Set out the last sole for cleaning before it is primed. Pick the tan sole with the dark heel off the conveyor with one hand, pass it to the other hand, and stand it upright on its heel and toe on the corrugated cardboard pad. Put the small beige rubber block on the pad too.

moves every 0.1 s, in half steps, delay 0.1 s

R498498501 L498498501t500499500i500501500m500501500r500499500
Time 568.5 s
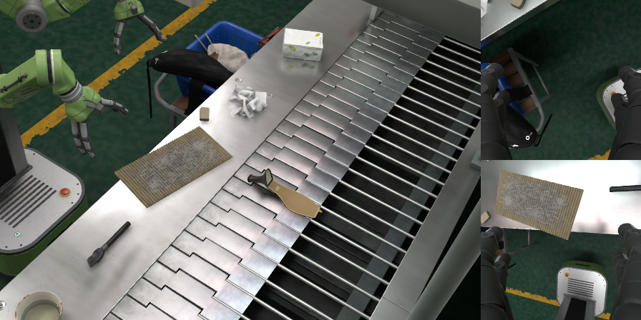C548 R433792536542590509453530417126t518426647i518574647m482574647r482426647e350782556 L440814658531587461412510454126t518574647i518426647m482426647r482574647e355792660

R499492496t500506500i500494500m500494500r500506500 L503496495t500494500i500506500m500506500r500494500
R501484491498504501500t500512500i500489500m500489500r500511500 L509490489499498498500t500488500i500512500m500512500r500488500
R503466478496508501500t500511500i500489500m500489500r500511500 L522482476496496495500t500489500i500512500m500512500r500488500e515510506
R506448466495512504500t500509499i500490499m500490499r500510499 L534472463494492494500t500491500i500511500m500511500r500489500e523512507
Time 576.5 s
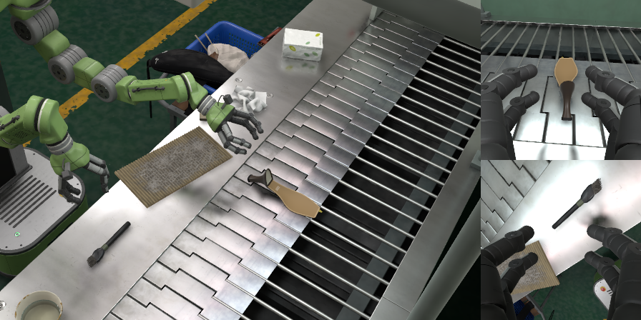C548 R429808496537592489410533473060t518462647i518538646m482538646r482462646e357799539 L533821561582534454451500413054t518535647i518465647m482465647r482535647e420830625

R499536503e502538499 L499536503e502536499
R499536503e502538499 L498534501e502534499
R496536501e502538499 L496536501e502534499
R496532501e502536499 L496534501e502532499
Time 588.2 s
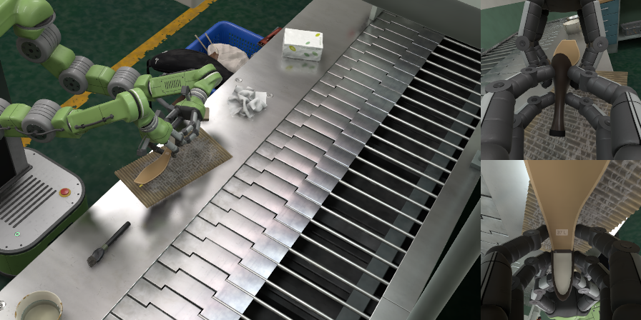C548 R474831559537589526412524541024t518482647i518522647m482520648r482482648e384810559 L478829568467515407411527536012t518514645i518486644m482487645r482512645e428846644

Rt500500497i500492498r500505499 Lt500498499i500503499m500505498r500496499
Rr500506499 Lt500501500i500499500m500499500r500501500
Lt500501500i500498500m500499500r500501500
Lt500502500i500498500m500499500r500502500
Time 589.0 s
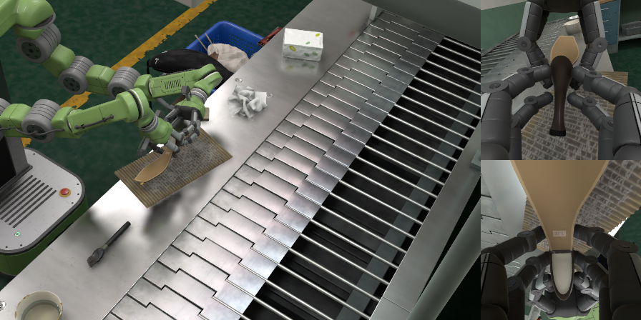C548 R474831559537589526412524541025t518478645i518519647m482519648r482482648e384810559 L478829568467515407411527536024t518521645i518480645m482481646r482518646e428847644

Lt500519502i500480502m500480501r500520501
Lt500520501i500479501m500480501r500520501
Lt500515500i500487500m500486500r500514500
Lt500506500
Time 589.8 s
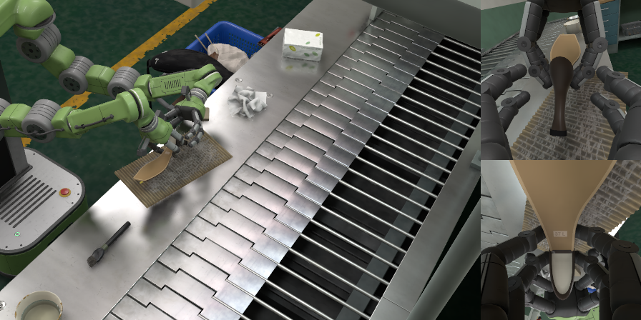C548 R474831559537589526412524541026t518479647i518521647m482520648r482482648e384810559 L478829568467515407411527536079t518548647i518453647m482453647r482547647e428847644

Rt500505501i500498499 L497498503
Ri500496499 L497498503
Rt500504498i500493498
L499496504
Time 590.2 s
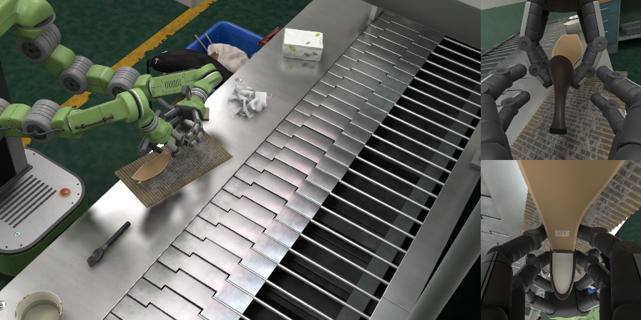C548 R474831559537589526412524541025t518481649i518522647m482521649r482482648e384810559 L478829569467515407411527536079t518548647i518453647m482453647r482547647e428847644

L502496512
L505494522
L509492535
L513490546501502497500
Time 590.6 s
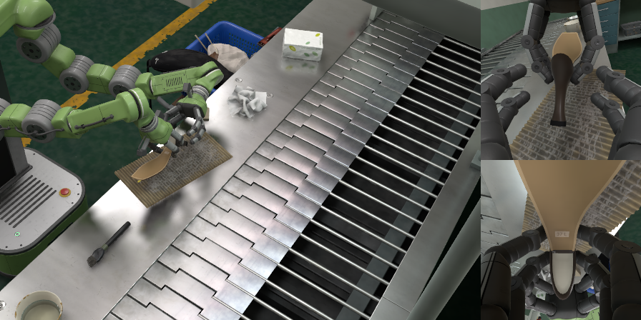C548 R474831559537589526412524541024t518481647i518521646m482521649r482482648e384810559 L479829572467515407411527536079t518548647i518453647m482453647r482547647e429846645

R496500501500502500500 L515490552504500492500
R497502503502504499500 L514492550509500489500
R496504508504510501500 L512494542513500481500
R498506513507516502500 L509494535517500475500
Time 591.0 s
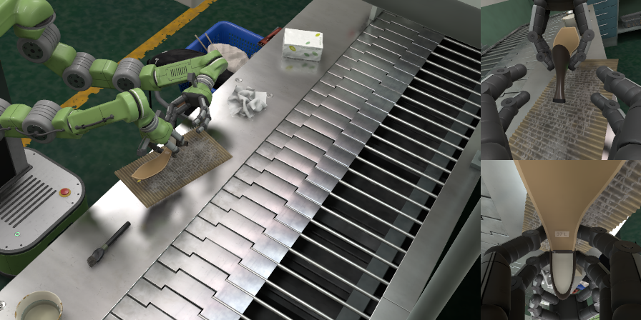C548 R475831560537589526413524543024t518481647i518521646m482521649r482482648e384811559 L483827583468521408412531537079t518548647i518453647m482453647r482547647e431842650

R502512520509524501500 L508498529520500472500
R504516524513528502500 L506498525522502470500
R504518526516532503500 L506498525523504469500
R504516526516532503500 L504498526523504469500
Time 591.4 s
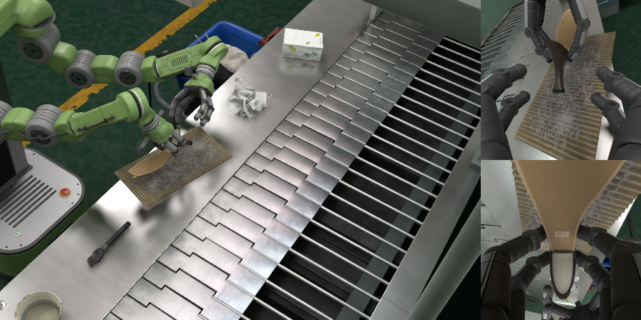C548 R476834564540588526422518560024t518481647i518521646m482520649r482482648e385817561 L485828589473539412420543543079t518548647i518453647m482453647r482547647e432836652

R504520526513530502500 L504498524523504469500
R503522522511526503500 L506498523523504469500
R503522516509520503500 L506498523524506471500
R501520510507512502500 L506500523524506471500
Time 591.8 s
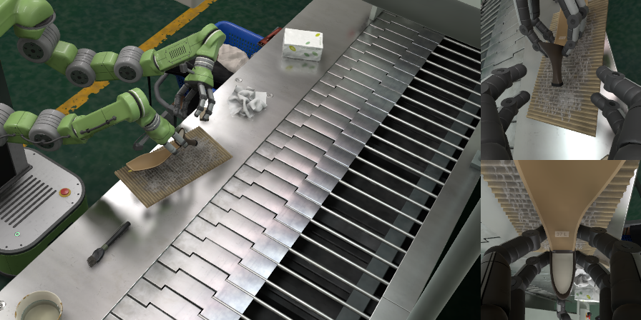C548 R478839569544586525436511576024t518481647i518521646m482520649r482482648e385825564 L488829594482558421432551553079t518548647i518453647m482453647r482547647e432831652

R497516505504506499500 L504498524524506471500
R496512501 L504500524524508471500
L504500524525508473500
L506502523527510472500
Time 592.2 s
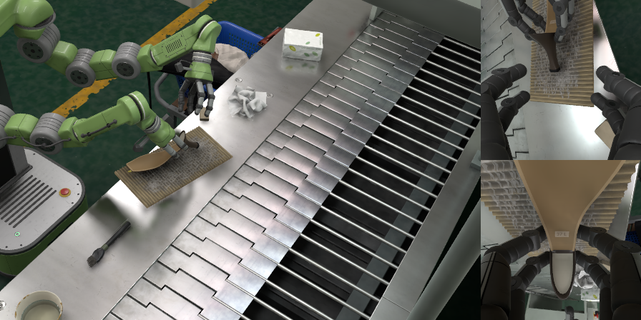C548 R478842570545586525439509579024t518481647i518521646m482520649r482482648e385829565 L490829600491573433446554565079t518548647i518453647m482453647r482547647e431826651

L504504524527510474500
L503504522527510474500
L503506522527510474500
L506506523527510474500
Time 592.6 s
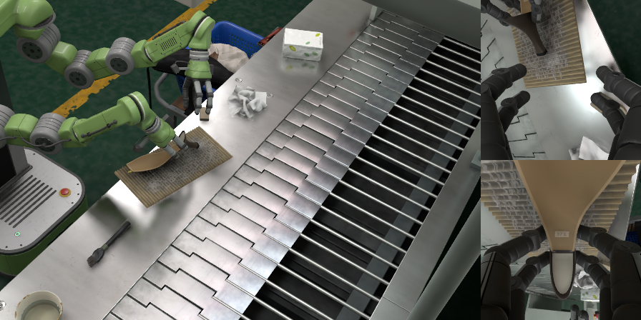C548 R478842570545586525439509579024t518481647i518521646m482520649r482482648e385829565 L492831605502585448461549578079t518548647i518453647m482453647r482547647e427820649

L506508523528510476500
L506508523529510478500
L504508524529512478500
L503508522529512478500
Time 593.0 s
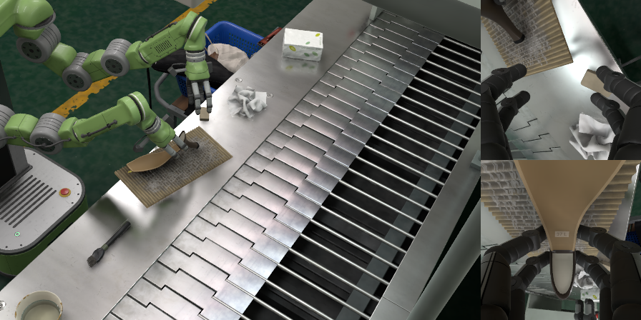C548 R478842570545586525439509579024t518481647i518521646m482520649r482482648e385829565 L494833611514593465475538589079t518548647i518453647m482453647r482547646e424820647

L505508522531512479500
L506510523531512479500
L505508522531512479500
L505508522530510482500
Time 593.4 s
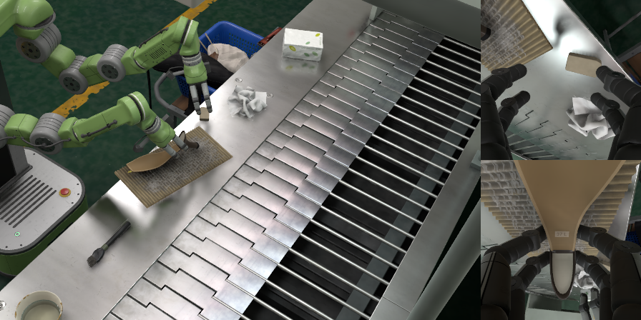C548 R478842570545586525439509579024t518481647i518521646m482520649r482482648e385829565 L496836616526595483489520597079t518548647i518453647m482453647r482547646e421823643

L504506520527510485500
L502508518523508488500
L500504513518506490500
L498502507511504494500
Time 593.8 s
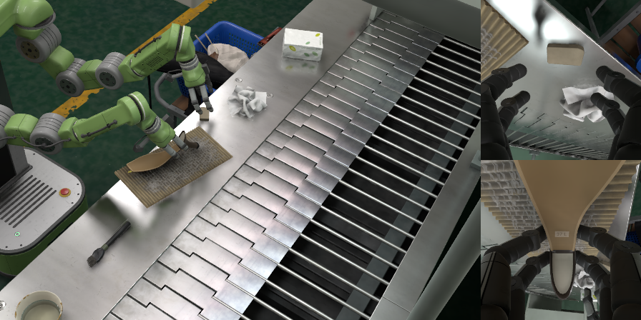C548 R478842570545586525439509579024t518481647i518521646m482520649r482482648e385829565 L498838621535593498496503600079t518548647i518453647m482453647r482547646e420829640

hold
L498498501502500499500
hold
hold
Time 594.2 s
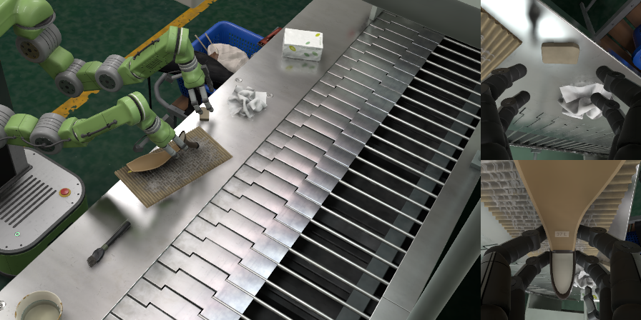C548 R478842570545586525439509579024t518481647i518521646m482520649r482482648e385829565 L498838621537593501498500600079t518548647i518453647m482453647r482547646e420831639

hold
hold
hold
R498496501
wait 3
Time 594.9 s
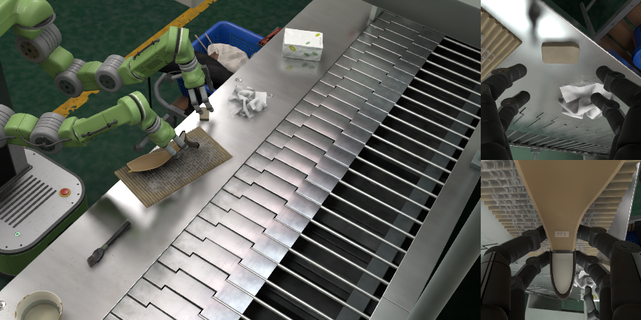C548 R479842570545586525439509579024t518481647i518521646m482520649r482482648e385829565 L498838621537593501498500600079t518548647i518453647m482453647r482547646e420831639

R496500499 L498504501t500499500i500502500m500502500r500497500
R496504499 L500512500t500494500i500509500m500509500r500490500
R496510499501500497500 L503526501500498500500t500498500i500502500m500502500r500498500
R496514499503500495500 L505534503t500493499i500510499m500510499r500490499
R496518499503500495500 L505538503t500501500i500497500m500497500r500504500
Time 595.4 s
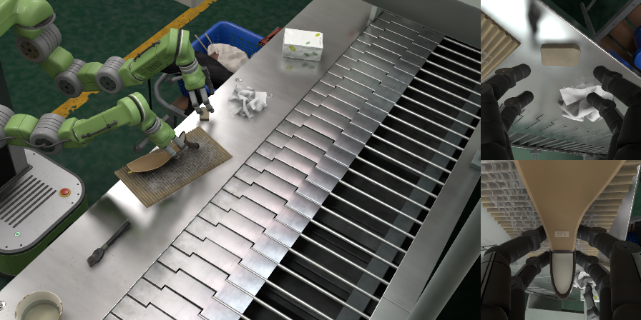C548 R478843570546585526439509579024t518481647i518521646m482520649r482482648e385830565 L499841621537593501497500600070t518544647i518458647m482458647r482541647e421833639

R497516499503500495500 L504536501
R497512499 L504530501t500503500
R496508499501498497500 L503522501
L500514500
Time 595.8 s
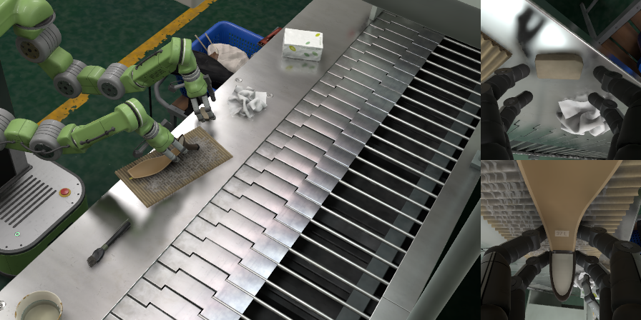C548 R478846570548583527439510579024t518481647i518521646m482520648r482483648e384836564 L500849622537593501497500600073t518545647i518456647m482456647r482544647e421840639

L500510500
R498502501
hold
L499504498502498499500
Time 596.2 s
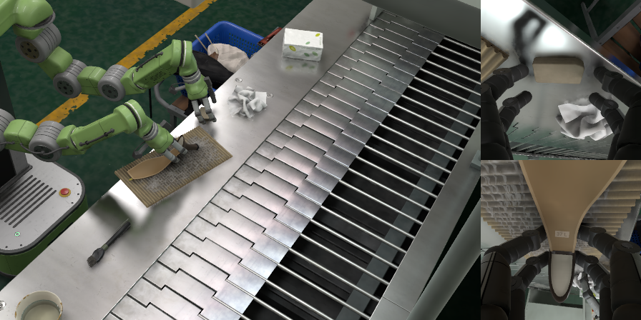C548 R478847570549583528439510578023t518481647i518520646m482520648r482482648e384837564 L501850622537593501497501600073t518545647i518455646m482455647r482545647e422842640

hold
L497504499
Li500499501
Rt500499499i500499501 Le479470507
Rt500498498i500497501
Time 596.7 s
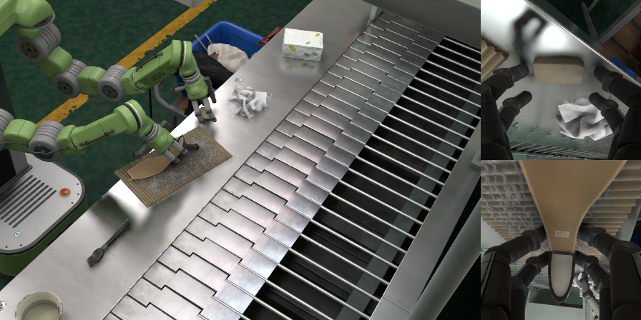C548 R478847570549583528439510578023t518481647i518520646m482520648r482482648e384837564 L501850622538593501496501600073t518545647i518455646m482455647r482545647e422842640

Rt500498498 Li500499501
Rm500496499r500505499 Lt500497500i500503501m500502500r500497500
Rt500501501i500499500m500499500r500502500 L499502498t500491500i500509500m500508500r500492500
Ri500501499m500501500r500499500 L499500498t500488500i500512500m500512500r500488500
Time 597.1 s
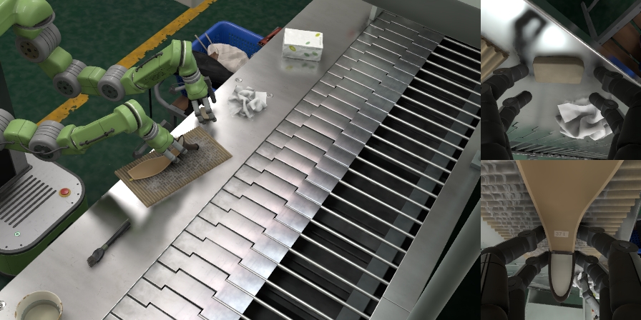C548 R478847570549583528439510578025t518478645i518520647m482520648r482482648e384836564 L501850622538593501496501600073t518544647i518455647m482455647r482545647e421842640

Rt500500501i500502500m500502500 L498500501t500488500i500512500m500512500r500488500
Rt500499500i500503500m500502500r500499499 Lt500495500i500511500m500505500r500495500
Rt500498500i500504501m500503500r500498500 Lt500500499i500501500m500505500r500495500
Rt500495500i500508500m500506499r500493499 Lt500497499i500505499m500504499r500496499
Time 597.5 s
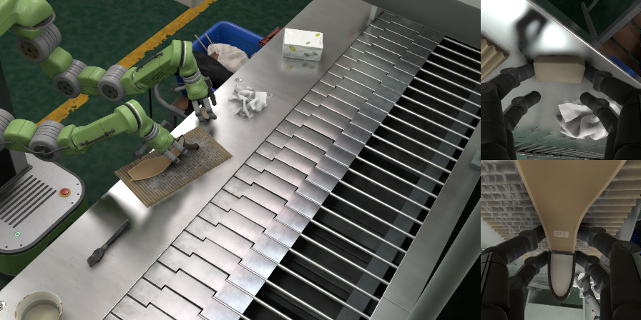C548 R478847570549583528439510578026t518478647i518520646m482522649r482480648e384836564 L501850622538593501496500600053t518533647i518463647m482467647r482533647e422842639

Rt500490500i500516501m500511499r500487499 Lt500492498i500510498m500509497r500491498
Rt500486499i500524500m500513498r500485498 Lt500489498i500515497m500512496r500488497
Rt500491500i500524500r500489499 Lm500510498r500491498
Ri500522500m500505499 Lt500489498i500516497m500507499r500493498
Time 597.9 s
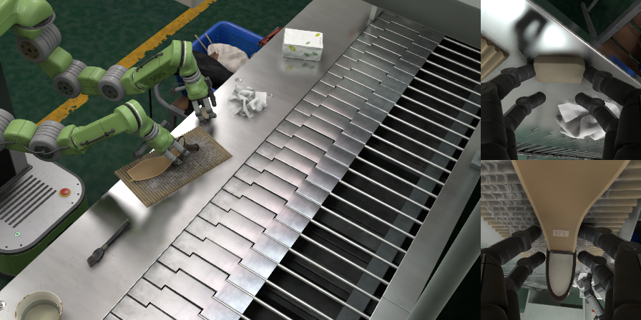C548 R478847570549583528439510578045t518468647i518529646m482531647r482469647e384836564 L501850622538593501496500600051t518531646i518464646m482476644r482524645e422842639

Ri500516500r500498500 Li500516498m500504500
Ri500512500 Lr500498500
Ri500509501 Lt500491499i500514498m500499501r500501501
Ri500507501 Lt500493499i500512499m500496501r500504502
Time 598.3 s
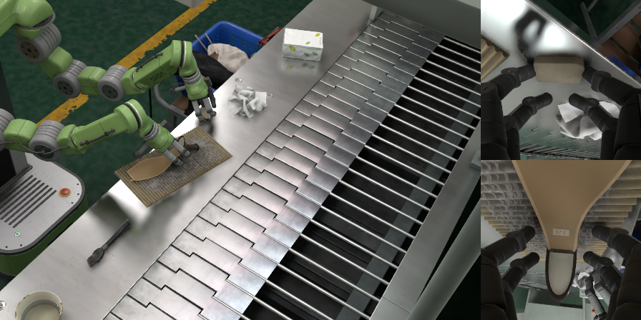C548 R478846570549583528439510578064t518464647i518544645m482536647r482464647e384836564 L501850622537593501496500600049t518530646i518465646m482483644r482518643e422842639

Ri500505502 Lt500495499i500509499m500494501r500506501
Ri500504502 Lt500496499i500507499m500493501r500506501
Ri500503502 Lt500497499i500506499m500494501r500506501
Ri500502501 Lt500495499i500508499m500498501r500502501
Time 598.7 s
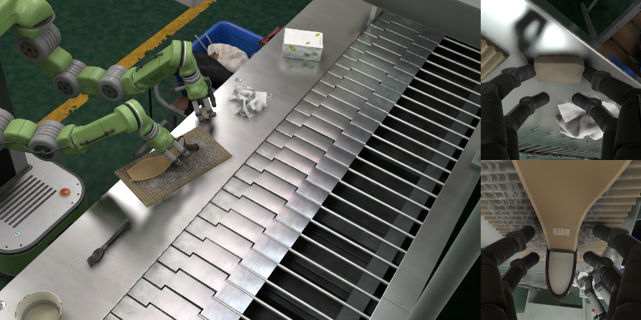C548 R478846570548583528439509578065t518463647i518544646m482536647r482464647e384836564 L501850622537593501496500600050t518531647i518464646m482477645r482523645e422842639

Ri500501501 L497498499t500491498i500513498m500505499r500495499
Ri500500501 L497494499t500489498i500516498m500509498r500491498
R498506501e500508500 L497488499t500488498i500517498m500508498e498484501
R496502499i500499501e500508500 L499476498e498472501
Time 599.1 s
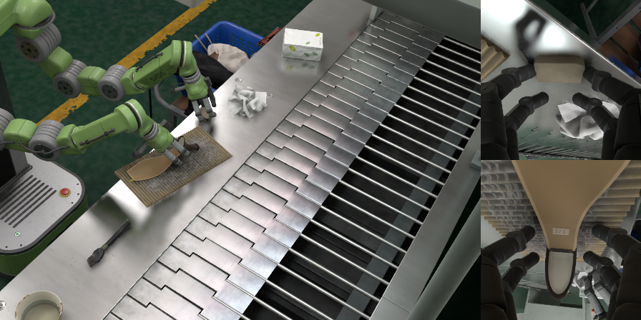C548 R478846570548583528438509578064t518463647i518543647m482536647r482464647e384836564 L501850622537593502496500600050t518531647i518465646m482479644r482521645e422842639

R492496496i500498501e502508499 L498468494500502500500t500491498i500513498m500498501r500502501e497462499
R487484492i500498500e502506499 L501462478500506500500t500494499i500510499m500495502r500505502e501456491
R479468486i500497500e500502494 L503464459500512500500t500495499i500508499m500493502r500507502e505452484
R469454483i500496499e500496494 L508472436500520500500t500496499i500507499m500494501r500506501e510458473
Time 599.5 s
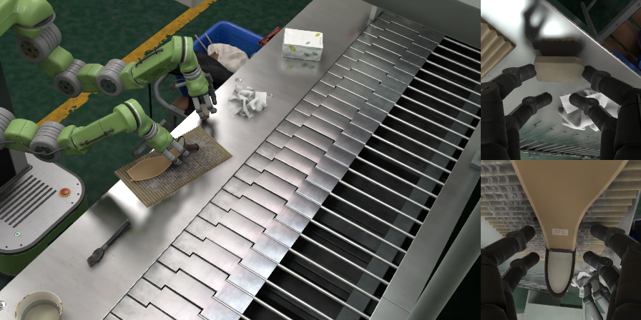C548 R477845570548583528439509578062t518464647i518542648m482536647r482464647e384837563 L501845620537593501498500600050t518531647i518465647m482481645r482520645e421834639

R464450480i500496499 L512482416500526500500t500496499i500506499m500495501r500505501
R456450476500500500500i500496500 L514490403500528500500t500496499i500505499m500496500r500504500
R449452475i500498500 L515494398500530500500t500494499i500508499m500499500r500501500
R441456469 L516494396499532498500t500492499i500513498m500505499r500495499
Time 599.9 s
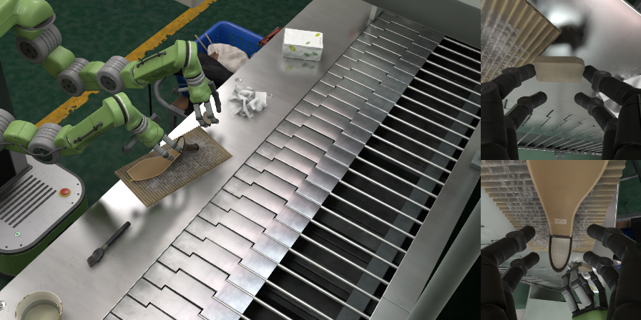C548 R470836566549583528439510579058t518464647i518537647m482536647r482464647e384836560 L504841604536593495514499599051t518531647i518464647m482474646r482526646e423826632

R436456464 L517494398499532498500t500489498i500517497m500509498r500491498
R431458464 L515500405497528497500m500509498r500491498
R431458464 L512506414497526497500t500491498i500514497m500503499r500497499
R434464467 L507516439499520496500t500493498i500510498m500497501r500503501
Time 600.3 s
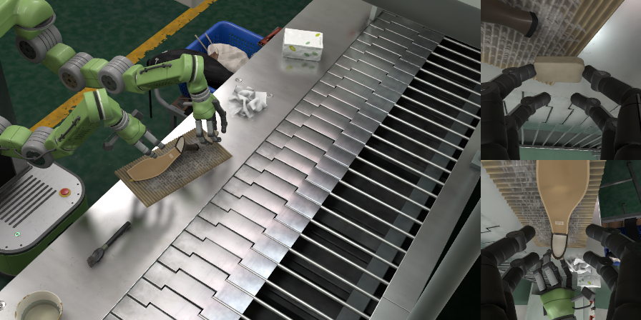C548 R458827559550582528439510579057t518464647i518536647m482536647r482464647e379834556 L508841583534593488535500594050t518531647i518465647m482481644r482519644e427818623

R444468472 L503524459499512496500t500495499i500508499m500494502r500506502
R462478481 L502532480497506499500i500507499m500493502r500507502
R475486489 L500530494t500496499i500506499
R488494496 L498520501t500497499i500505499m500496500r500504500
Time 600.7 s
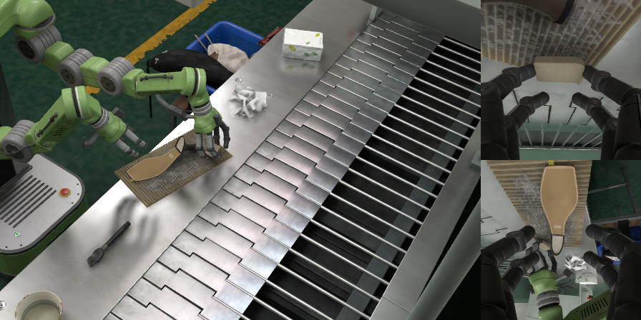C548 R447820553549582528439510579057t518464647i518536647m482536647r482464647e368826553 L509845573533593484544500590050t518531647i518465647m482477646r482523646e427817619

L496512501m500497500r500503500
L498502501t500494499i500509499m500501500r500499500
Lt500490498i500514497m500507498r500493498
Lt500488497i500517497m500510497r500490497
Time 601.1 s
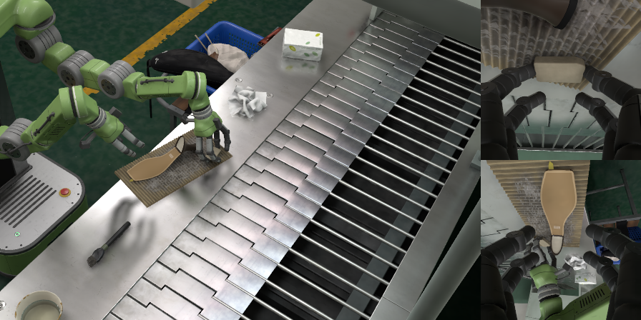C548 R446820552549583528439510578057t518464647i518536647m482536647r482464647e367825553 L510848573533593483545500589051t518532647i518464647m482474646r482527646e427820619

hold
Lt500493499i500511499m500499501r500501501
Lt500498500i500504500m500490503r500510503
hold
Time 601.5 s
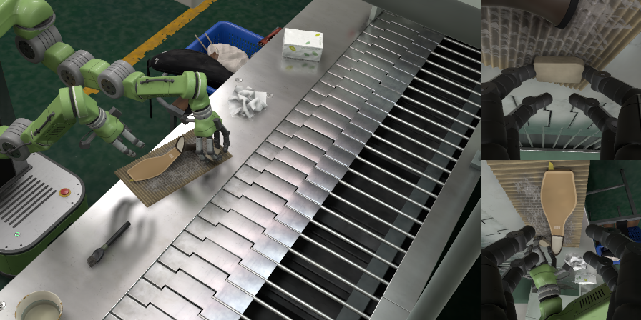C548 R446820552549583528439510578057t518464647i518536647m482536647r482464647e367825553 L510848573533593483545500589050t518530646i518465646m482482644r482518644e427819619

R498500501 Lt500498500i500503500m500492501r500508501
Lt500495499i500506499m500499500r500501500
Lt500492498i500512498m500506498r500494498
R498498501 Lt500488497i500517497m500512497r500488497
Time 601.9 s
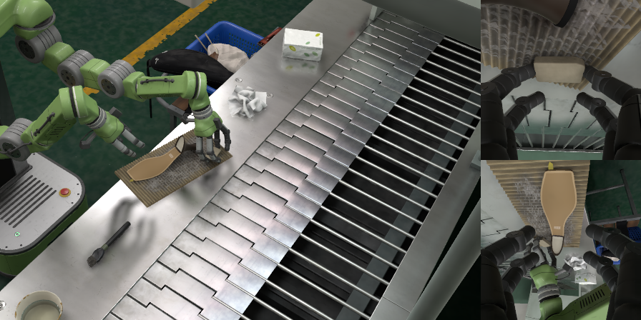C548 R446820552549583528439510578057t518464647i518536647m482536647r482464647e367825553 L510848573533593483545500589051t518532647i518464647m482472646r482528646e427819619

Li500518497
Lt500495499i500509499m500501500r500499500
Lt500501500i500499500m500493502r500507502
Lt500502500m500491502r500509502
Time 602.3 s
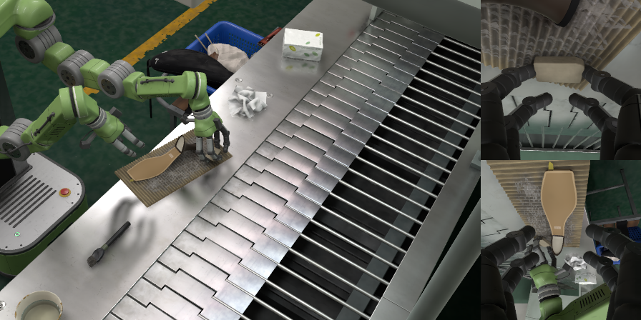C548 R446820552549583528439510578057t518464647i518536647m482536647r482464647e367825553 L510848573533593483545500589050t518531647i518465646m482482644r482518644e427819619

Lt500502500i500498500m500492501r500508501
Lt500502500i500497500m500494500r500506500
Lt500503500i500496500m500495500r500505500
Lt500509500i500490500m500488501r500512501
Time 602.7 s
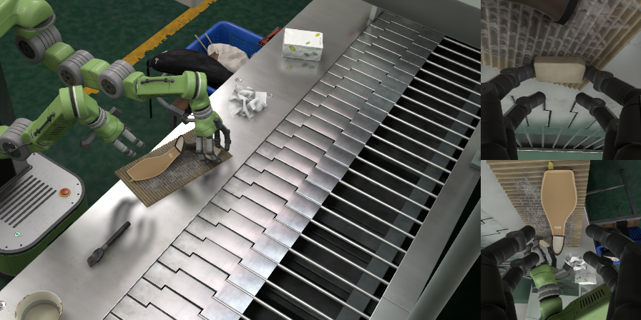C548 R446820552549583528439510578057t518464647i518536647m482536647r482464647e367825553 L510848573533593483545500590054t518534647i518463646m482472646r482528646e427819619

Lt500511500i500486500m500487501r500512501
Lt500510500i500486501r500510501
Lt500503500i500489500
Lt500499500i500492500
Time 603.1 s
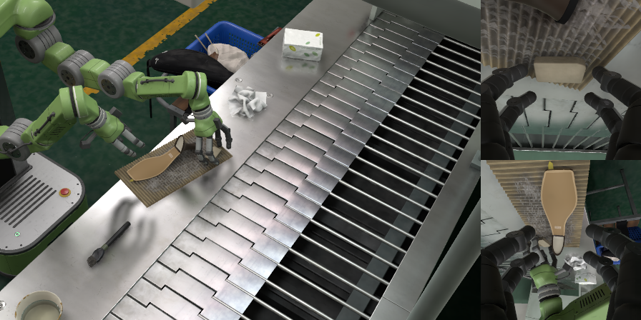C548 R446820552549583528439510578057t518464647i518536647m482536647r482464647e367825553 L510848573533593483545500590075t518544647i518453646m482460647r482540647e427820619

Lt500497500i500495500
Li500498500m500499500
hold
Li500508500
Lt500498500i500503501m500503500r500497500
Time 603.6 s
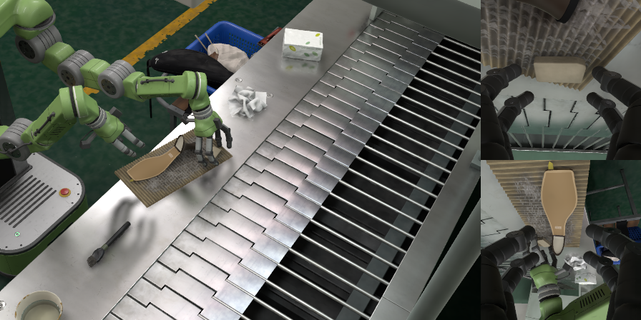C548 R446820552549583528439510578057t518464647i518536647m482536647r482464647e367825553 L510848573533593483545500590079t518543647i518447646m482458646r482542647e427820619

L496500501t500494499i500509500m500509499r500492499
Lt500490499i500514500m500514499r500487498
L497496503t500502500i500508500m500497500r500504500
L497490503i500506500m500492501
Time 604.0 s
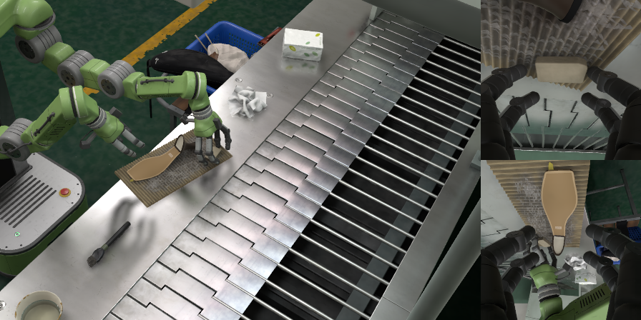C548 R446820552549583528439510578057t518464647i518536647m482536647r482464647e367825553 L510848572533593483545501590063t518536646i518456646m482467646r482533646e427820619

L495476504
L493460504i500499500
L492446513r500501500
L494442525
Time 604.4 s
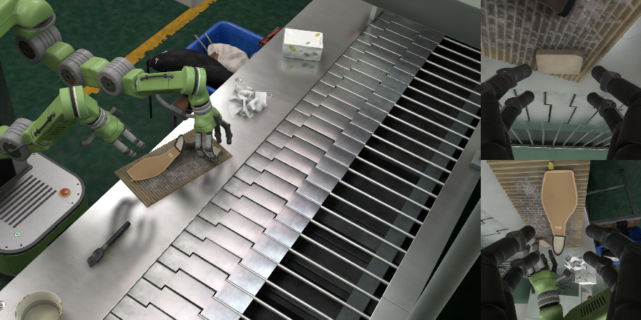C548 R446820552549583528439510578057t518464647i518536647m482536647r482464647e367825553 L509843573533593483545500590067t518542646i518459647m482458647r482542647e427817620

L495442542
L499446559e509482527
L501450573
L501454580
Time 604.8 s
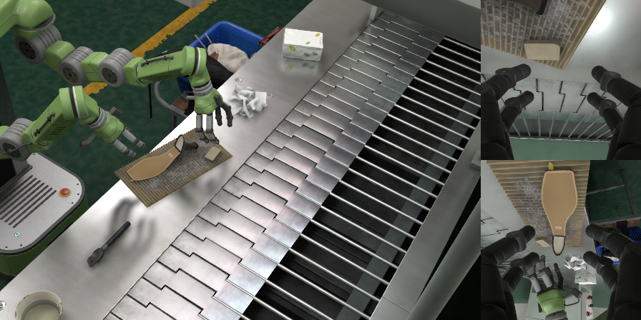C548 R446820552549583528439510578057t518464647i518536647m482536647r482464647e367825553 L509831583534593483545500589068t518542646i518458647m482458647r482542647e428811623

L500458578
L500464571
L499470555
L497478537
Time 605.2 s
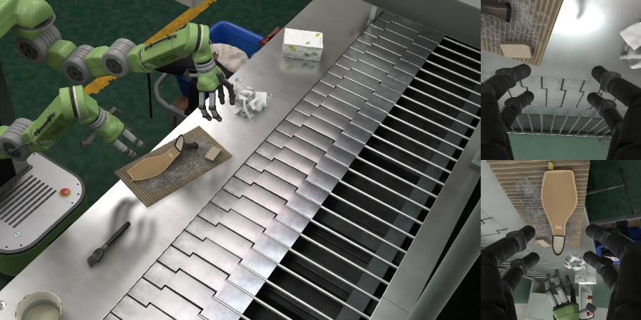C548 R446820552549583528439510578057t518464647i518536647m482536647r482464647e367825553 L510823598534593483545500590068t518542646i518458647m482458647r482542647e429808632

L498486520
hold
L496498501
hold
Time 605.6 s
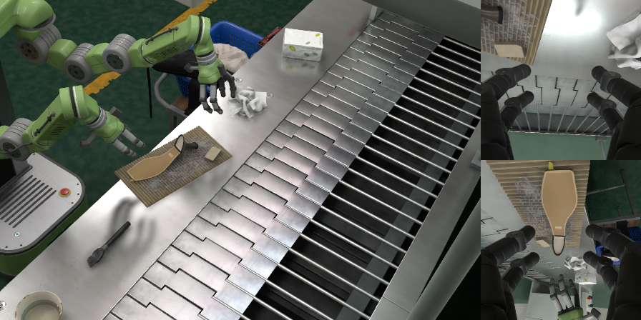C548 R446820552549583528439510578057t518464647i518536647m482536647r482464647e367825553 L510821602533593483545500590068t518542646i518458647m482458647r482542647e429806635

hold
hold
hold
hold
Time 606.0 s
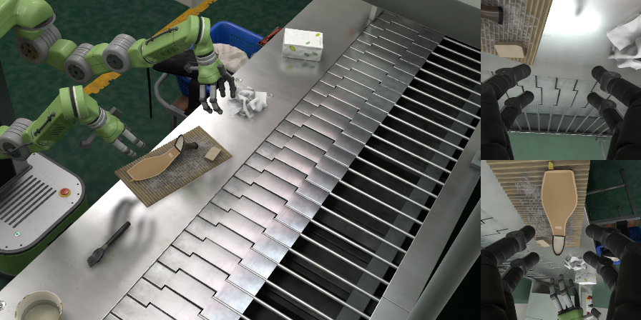C548 R446820552549583528439510578057t518464647i518536647m482536647r482464647e367825553 L510821602533593483545500590068t518542646i518458647m482458647r482542647e429806635

hold
hold
hold
hold
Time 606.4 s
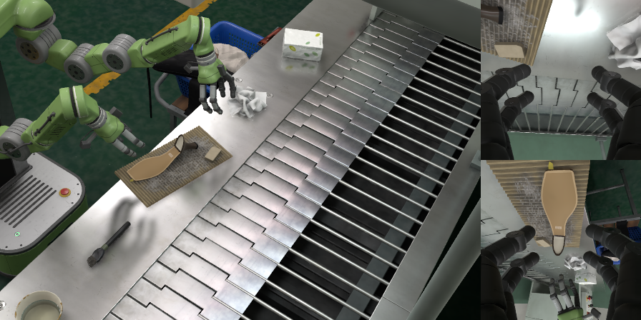C548 R446820552549583528439510578057t518464647i518536647m482536647r482464647e367825553 L510821602533593483545500590068t518542646i518458647m482458647r482542647e429806635

done
